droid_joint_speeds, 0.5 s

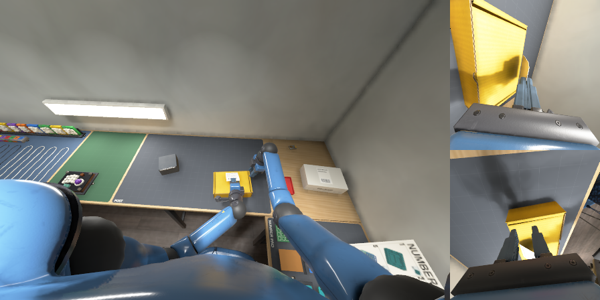R joints -10 28 65 15 -93 -91, 586 -73 132, -5 25 -97, -98 -20 0, 30. L joints -44 -5 94 -55 -60 -19, 503 30 152, 85 17 -50, 49 9 87, 0. Torso joints 805. Base. Camera 105 11 925, 62 10 -78, 16 -99 0

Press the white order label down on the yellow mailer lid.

[-0.25, -0.01, -0.01, 0.00, 0.09, 0.24, 0.69, -0.08, 0.00, -0.22, -0.13, 0.05, 0.27, 1.00, 0.000, 0.000, 0.000, 0.000]
